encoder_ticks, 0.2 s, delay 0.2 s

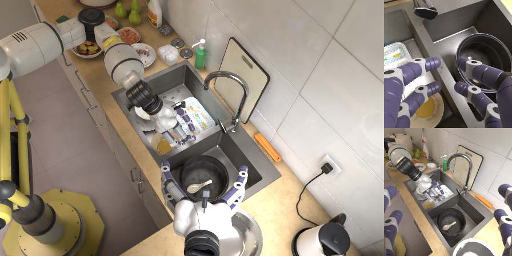R joints 70 45 -16 97 106 -91 69, 711 -316 685, 32 84 -45, 94 -32 6, 202, tips 29 -117 235, 29 116 235, -29 116 235, -29 -116 235. L joints 84 32 -84 111 -125 74 -18, 791 60 253, 56 -24 -79, -20 -97 15, 28, tips 29 27 235, 29 -27 235, -29 -27 235, -29 27 235. Torso joints 537. Camera 489 -672 1648, 21 47 -86, 96 -26 9
2847,2558,1864,3156,3253,1015,2832,202,29,-117,235,29,116,235,-29,116,235,-29,-116,235,3002,2411,1098,3306,622,2884,1849,28,29,27,235,29,-27,235,-29,-27,235,-29,27,235,537

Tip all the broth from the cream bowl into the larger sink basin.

2849,2557,1862,3154,3254,1012,2831,202,29,-117,235,29,116,235,-29,116,235,-29,-116,235,2896,2490,1258,3152,978,2950,1426,28,29,27,235,29,-27,235,-29,-28,234,-29,26,235,538
